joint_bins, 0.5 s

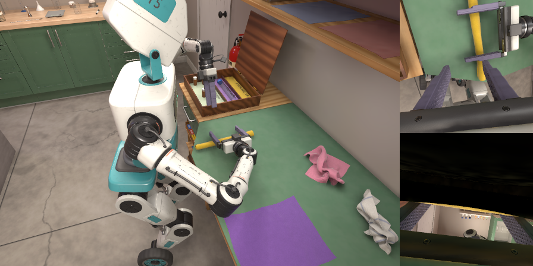R joints 63 29 -94 91 -28 39 -97, 362 119 25, -28 93 -25, -96 -28 0, 128. L joints 85 75 -61 142 110 -81 85, 299 169 159, 12 -40 -91, 25 -87 42, 64. Torso joints 281. Base. Camera 215 -790 812, 2 75 -66, 100 -4 -1

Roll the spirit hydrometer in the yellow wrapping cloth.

127 120 127 127 125 121 131 255 128 128 128 128 128 128 128 127 128 128 128 128
